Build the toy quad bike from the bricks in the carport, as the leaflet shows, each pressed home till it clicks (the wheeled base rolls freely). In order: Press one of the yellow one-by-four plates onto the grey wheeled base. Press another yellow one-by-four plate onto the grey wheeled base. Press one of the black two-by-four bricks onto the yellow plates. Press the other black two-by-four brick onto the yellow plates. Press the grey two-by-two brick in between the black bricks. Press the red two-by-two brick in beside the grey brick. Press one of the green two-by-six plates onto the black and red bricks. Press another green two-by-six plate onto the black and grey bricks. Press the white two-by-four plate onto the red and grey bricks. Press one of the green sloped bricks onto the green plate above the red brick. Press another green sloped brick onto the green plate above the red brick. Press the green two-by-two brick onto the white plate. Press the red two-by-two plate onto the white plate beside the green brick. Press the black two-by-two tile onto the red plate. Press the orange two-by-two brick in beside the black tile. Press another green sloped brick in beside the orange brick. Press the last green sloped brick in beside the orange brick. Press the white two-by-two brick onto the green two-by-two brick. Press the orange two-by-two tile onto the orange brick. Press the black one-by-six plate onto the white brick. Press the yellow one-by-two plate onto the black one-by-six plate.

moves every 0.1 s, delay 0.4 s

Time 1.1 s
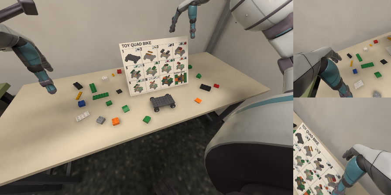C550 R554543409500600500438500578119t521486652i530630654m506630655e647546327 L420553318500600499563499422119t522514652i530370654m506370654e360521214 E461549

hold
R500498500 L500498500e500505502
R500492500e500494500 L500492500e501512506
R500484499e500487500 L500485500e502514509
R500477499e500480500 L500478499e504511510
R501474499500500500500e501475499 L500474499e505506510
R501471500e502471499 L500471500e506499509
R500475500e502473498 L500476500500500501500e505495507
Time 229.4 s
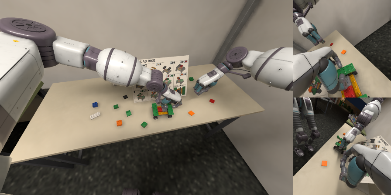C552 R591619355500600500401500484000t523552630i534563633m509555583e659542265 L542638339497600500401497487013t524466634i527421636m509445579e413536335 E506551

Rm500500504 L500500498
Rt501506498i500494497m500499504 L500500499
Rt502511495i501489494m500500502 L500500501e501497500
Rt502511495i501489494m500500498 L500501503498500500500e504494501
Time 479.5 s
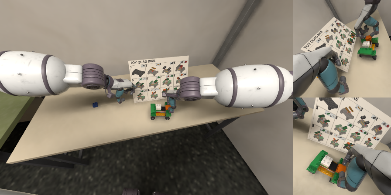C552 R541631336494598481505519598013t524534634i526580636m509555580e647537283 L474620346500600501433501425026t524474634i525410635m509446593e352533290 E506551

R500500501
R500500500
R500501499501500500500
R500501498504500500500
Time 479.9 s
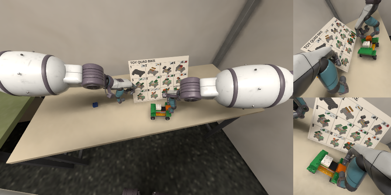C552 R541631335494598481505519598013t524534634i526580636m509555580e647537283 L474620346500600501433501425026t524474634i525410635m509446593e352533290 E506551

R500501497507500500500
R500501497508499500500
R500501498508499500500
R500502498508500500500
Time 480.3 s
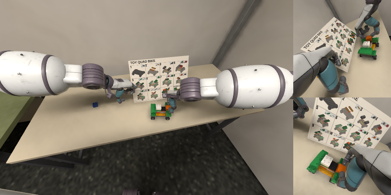C552 R541632335493598482505518598013t524534634i526580636m509555580e647537283 L474620346500600501433501425026t524474634i525410635m509446593e352533290 E506551

R499502499507500500500
R500502500504500500500
R500503501e499500501
R500504501e500499501
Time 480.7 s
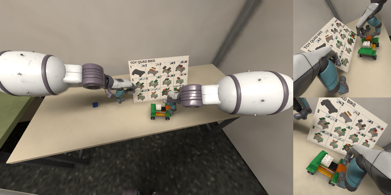C552 R541632335494600493504507600013t524534634i526580636m509555580e649540281 L474620346500600501433501425026t524474634i525410635m509446593e351533290 E506551

R500505501e499501501
R500505501500500500500e501502500
hold
hold
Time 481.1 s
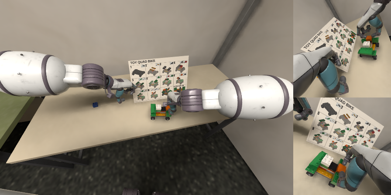C552 R541632336494600498505502600013t524534634i526580636m509555580e649542281 L474620346500600501433501425026t524474634i525410635m509446593e352533290 E506551

R501502501
hold
hold
hold
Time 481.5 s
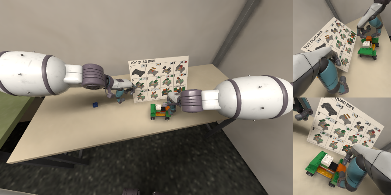C552 R540632336493600499504502600013t524534634i526580635m509555580e649542281 L474620346500600501433501425026t524474634i525410635m509446593e352533290 E506551

R500501500t501508497i501493497
Rt500499500i500499500
Ri500501500
R500500500t500499500
R500497500t500499500i500502500
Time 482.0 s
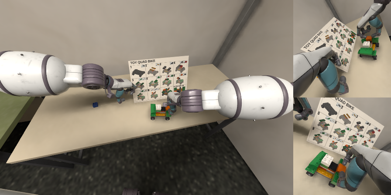C552 R541632336494600498504502600013t524534634i526580635m509555580e649542281 L474620346500600501433501425026t524474634i525410635m509446593e352533290 E506551

R499494501501500500500t500498500i500502500
R499493504503499499500t500495500i499506500m500500501
R498495507505499498500t500495500i499507500m500499507
R498497508507499498500t500497500m500500507
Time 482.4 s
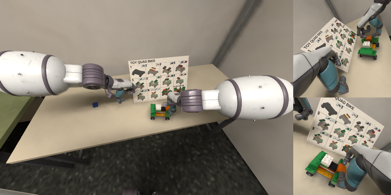C552 R541632335494600498505502600015t524533634i526580635m509555580e649541280 L474620346500600501433501425026t524474634i525410635m509446593e352533290 E506551

R497498509508499498500m500500508
R498498509508499497500m499500507e494501507
R497498509507499497500
R497497508506499497500m500500503
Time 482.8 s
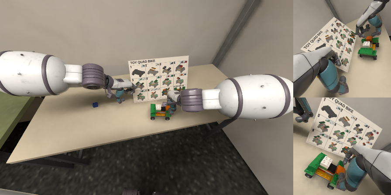C552 R540630337495600502504498600022t524528634i525586636m509555582e649541281 L474620346500600501433501425026t524474634i525410635m509446593e352533290 E506551

R498499506505500498500
R499499504504500499500
hold
hold
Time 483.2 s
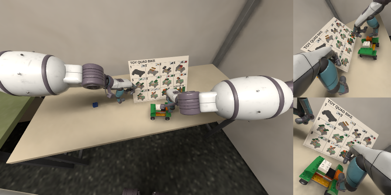C552 R539629341499599512502488599024t524528634i525588636m508554591e647542283 L474620346500600501433501425026t524474634i525410635m509446593e352533290 E506551

hold
R501503500
R501506500
R501507500
